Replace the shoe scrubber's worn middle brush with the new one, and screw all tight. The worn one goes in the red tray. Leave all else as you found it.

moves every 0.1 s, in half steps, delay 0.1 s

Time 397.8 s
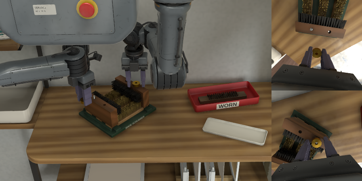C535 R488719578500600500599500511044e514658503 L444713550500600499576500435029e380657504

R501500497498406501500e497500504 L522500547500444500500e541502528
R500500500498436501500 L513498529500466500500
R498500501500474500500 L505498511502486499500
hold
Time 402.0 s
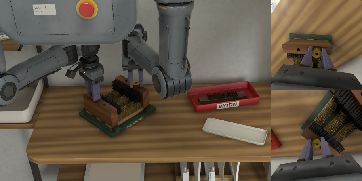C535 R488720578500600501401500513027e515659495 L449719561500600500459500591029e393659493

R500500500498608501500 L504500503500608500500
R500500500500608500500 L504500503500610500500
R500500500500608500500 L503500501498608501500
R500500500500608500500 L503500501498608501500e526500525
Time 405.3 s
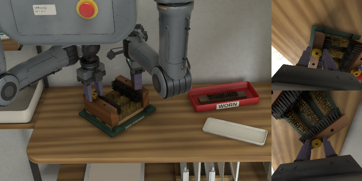C535 R488720578500600500455500589039e516659493 L449719561500600500556501583039e391659493

R499500503500394500500 L500500500501396502500
R498500501500394500500 L500500500501396502500
R500500500500394500500 L498500501502396499500
R500500500500394500500 L500500500502396499500
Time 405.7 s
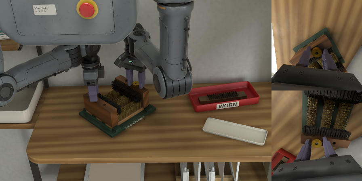C535 R488720578500600500404500529039e516659492 L449719561500600500480500598039e390659493

R500500500498394501500 L500500500500394500500
R500498500498394501500 L500500500500394500500
R500498500500394500500 L500500500500396500500
R500500500500394500500 L499500498500396500500
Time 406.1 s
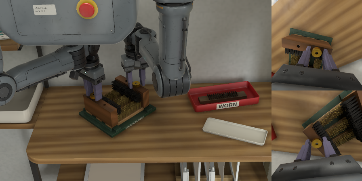C535 R488720578500600500408500460039e515659493 L449719561500600500421500562039e390659494

R500502500500394500500 L500500500500396500500
R500500500500394500500e495498525 L500500500501396502500e510500524
R500500500500392500500 L500500500500396500500
R501500502498392501500 L501500502500396500500
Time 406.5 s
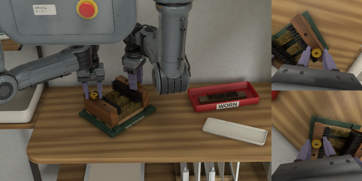C535 R488720578500600500466500406039e515658497 L449719561500600500401500487039e391659497

R500500500498394501500 L500500500500396500500
R497500499500394500500e498498519 L500500500500396500500
R500500500500394500500e501500506 L500500500500396500500e508500520
R502500499500394500500e499498503 L499500498498396501500e502498513
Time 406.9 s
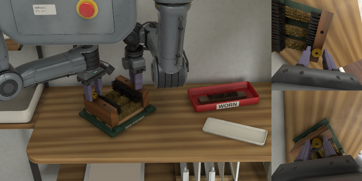C535 R488720578500600500555500416039e514658503 L449719561500600500448500414039e394659502

R499500498500394500500e498498501 L499500498498396501500e497498504
R500500500500394500500e499500498 L500500500501396502500e496500502
R500500500500400500500e500500500 L500500500501396502500e498500501
R500500500500438500500 L500500500500394500500e500500500
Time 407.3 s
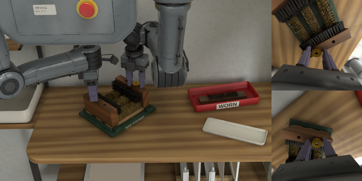C535 R488720578500600500598500480039e514658503 L449719561499600500524500403039e394659503

R500500500500478500500 L500498500502394499500e502500499
L500498500502394499500e500500500
L500500500500402500500e502500504
L499500498500440500500
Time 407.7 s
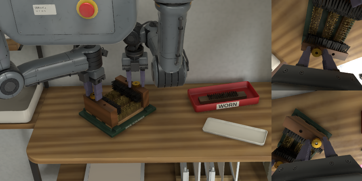C535 R488720578500600500600500499039e514658503 L449719561500600500581500442039e394659503

L500500500500478500500
hold
hold
R500500500500500500461 L500500500500502500461
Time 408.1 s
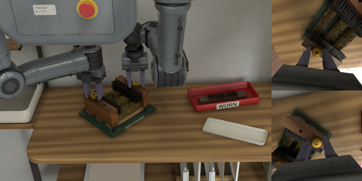C535 R488720578500600500600500499039e514658503 L449719561500600500594500466039e394659503

hold
hold
hold
hold
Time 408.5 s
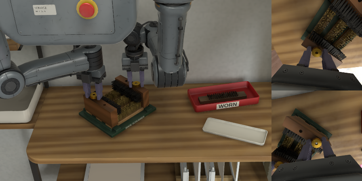C535 R488720578500600500600500499027e514658503 L449719561500600500594500465029e394659503

hold
R500500500500508500500 L500500500500506500500
R500500500500546500500 L500500500500544500500
R500500500500588500500 L500500500500588500500
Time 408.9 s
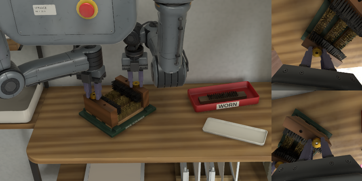C535 R488720578500600500600500497027e514658503 L449719561500600500593500464029e394659503

R500500500500606500500 L500500500500606500500
R500500500500608500500 L500500500500608500500
R500500500500610500500 L502500499500608500500
R500500500500610500500 L502500499500608500500
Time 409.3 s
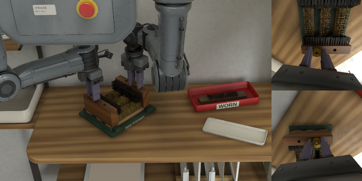C535 R488720578500600500565500424027e515659497 L449719561500600500536500407029e391659498

R502500499500610500500 L502500499500608500500
R502500499500608500500 L502500499498608501500
R502500499500608500500 L501500497498608501500
R502500499500610500500 L501500497500608500500
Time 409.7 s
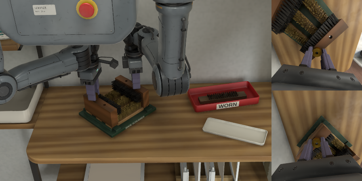C535 R488720578500600500498500400027e515659494 L449719561500600500466500406029e390659496

R502500499500610500500 L501500497498608501500
R502500499500608500500 L501500497498608501500
R502500499500608500500 L501500497498608501500
R502500499500608500500 L500500496498608501500
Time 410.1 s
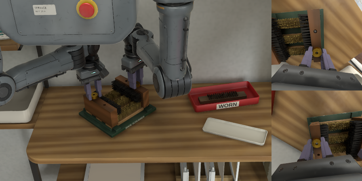C535 R488720578500600500419500442027e516659492 L449719562500600500404500471029e389659493

R502500499500608500500 L500500496498608501500
R502500499500608500500 L500500496498608501500
R500500500500608500500 L498500496498608501500
R500500500500608500500 L498500496498608501500
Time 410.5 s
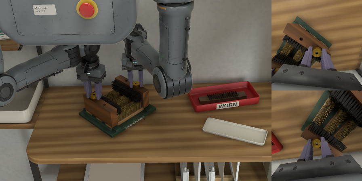C535 R488720578500600500400500510027e516659493 L449719562500600500409500542029e390659492

R500500500500608500500 L498500496498608501500
R500500500500608500500 L498500496499608503500
R500500500500610500500 L498500496499608503500
R500500500500610500500 L496500497498608501500
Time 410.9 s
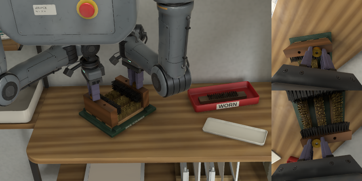C535 R488720578500600500448500586027e515659496 L449719561500600500479500598029e393659494

R500502500500608500500 L496500497498608501500
R500502500500608500500 L497500499499608503500
R500502500500608500500 L497500499501608502500e521498523
R500502500500608500500 L497500499500608500500
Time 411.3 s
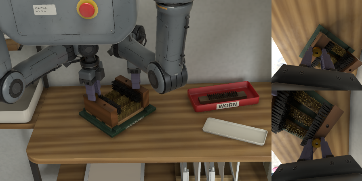C535 R488720578500600500518500598027e513658499 L449719561500600500549500587029e396659496

R500502500500608500500e490498507 L497500499499608503500e511498512
R500502500500606500500e500500496 L498500501501608502500e502500504
R500500500500590500500e502500499 L498500501500608500500e501500502
R500500500500570500500e500500500 L498500501498608501500e503500501
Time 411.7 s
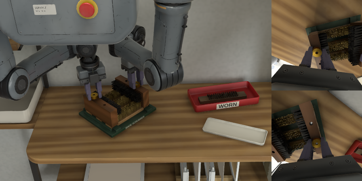C535 R488720578500600500588500547027e510658502 L449719561500600500599500514029e399659499

R500500500500540500500 L500500500500608500500e500500500
L500500500500608500500e500500500
L500500500500608500500e500500500
L500500500500602500500e501500502
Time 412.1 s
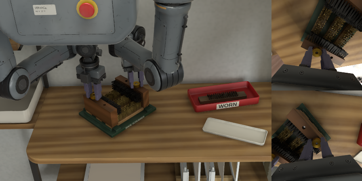C535 R488720578500600500597500524027e510658502 L449719561500600500578500437029e399659499

L500500500500564500500
L502500499
L502500499500504500500
hold
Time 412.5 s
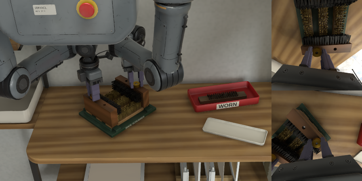C535 R488720578500600500597500524027e510658502 L449719561500600500548500412029e399659499

R500500500500506500500
R500500500500528500500e500500500
R500500500500548500500
R500500500500538500500e498500501
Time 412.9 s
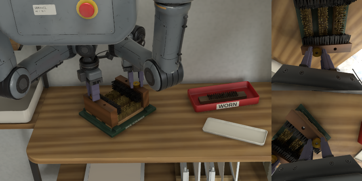C535 R488720578500600500599500511027e510658502 L449719561500600500548500412029e399659499

hold
hold
hold
R500500500500526500500
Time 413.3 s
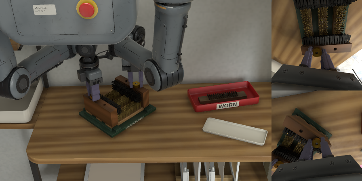C535 R488720578500600500600500501027e510658502 L449719561500600500548500412029e399659499

R500500500500544500500e495498503
R500500500500534500500
hold
R500500500500508500500
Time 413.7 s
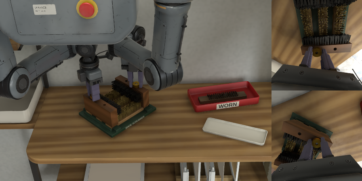C535 R488720578500600500598500482027e510657502 L449719561500600500548500412029e399659499

hold
R500500500500506500533 L502500499500498500510
hold
L502500499500492500500
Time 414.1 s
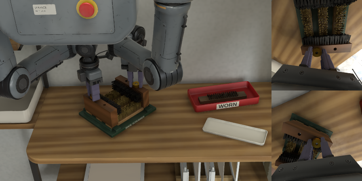C535 R488720578500600500598500481027e510657502 L449719561500600500548500412029e399659499

L502500499500474500500
L498500501500454500500
L498500501500428500500
L500500500501406502500
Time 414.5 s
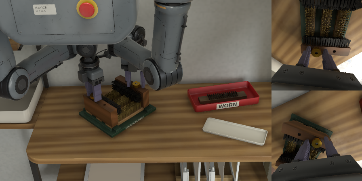C535 R488720578500600500598500480053e510657502 L449719561500600500564500423039e398659498

L499500498501396502500
R502500499500496500500 L500500500500394500500
R500498500500476500500 L500500500502396499500
R500494500500454500500 L500500500502396499500
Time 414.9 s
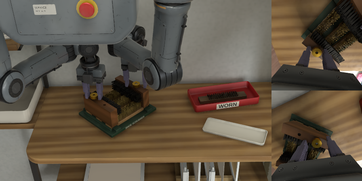C535 R488720578500600500598500483060e510657502 L449720561500600499600500498039e394659494

R500492500500436500500 L500500500500396500500
R502490499500424500500 L500500500500396500500
R502490499500420500500 L500500500501396502500
R498488501500420500500 L500500500501396502500
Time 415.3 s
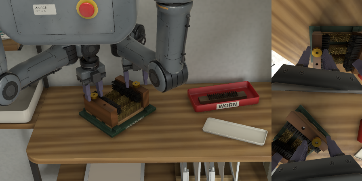C535 R488718578500600500595500533060e515658500 L449720561500600500571500570039e392659493

R498482501498422501500 L501500502500396500500
R500476500499422503500 L501500502502396499500
R504474500501422502500 L500500500501396502500
R507472501500420500500 L499500498501394502500
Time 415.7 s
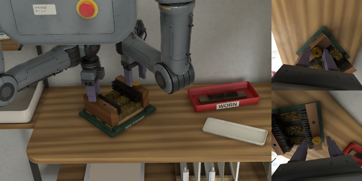C535 R488714578500600500559500581060e519658498 L449720561500600500500500600039e390658493

R522468511500422500500 L500500500500394500500
R538466521500424500500 L499500503502396499500
R549466526500426500500 L501500502500396500500
R556468530500430500500 L500500500500396500500
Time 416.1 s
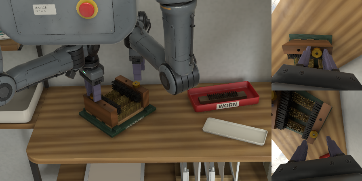C535 R493708581500600500511500599060e522658497 L449719561500600500435500576039e389658493

R551472525500442500500 L500500500500396500500
R541476519500454500500 L499500498501396502500e505502522
R523488511500474500500 L500500500501396502500
R507496505500492500500 L500500500500396500500
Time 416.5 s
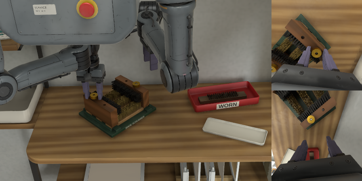C535 R504701586500600500464500593060e521658499 L449719561500600500400500497039e391659498

L500500500500396500500
L500500500500396500500
L500500500500396500500
L500500500500396500500
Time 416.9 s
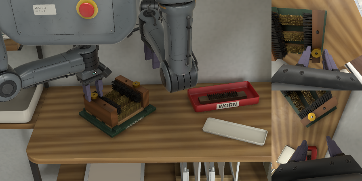C535 R504701587500600500463500593060e521658499 L449720561500600500425500434039e393659500

L500500500501396502500e504500512
L500498500501396502500e496500505
L497500499500394500500e496500502
L500500500500396500500e500502500
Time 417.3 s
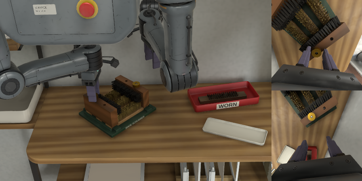C535 R504701587500600500463500593060e521658499 L449719561499600500505500400039e394659503

L502500499500396500500e500500500
R500500500 L500500500500394500500e499500498
L500500500500394500500e499500498
L500500500500402500500
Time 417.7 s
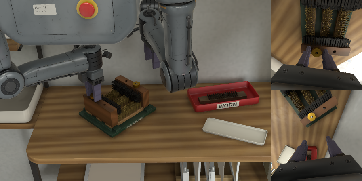C535 R504701587500600500463500593060e521658499 L449720561500600500575500434039e394659502

L500500500500440500500e502500504
L502500499500478500500
hold
hold
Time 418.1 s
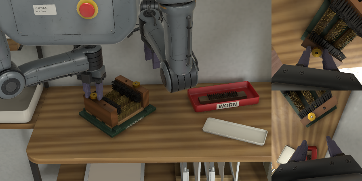C535 R504701587500600500463500593060e521658499 L449720561500600499594500466039e395659503

L501500502500502500461
hold
hold
hold
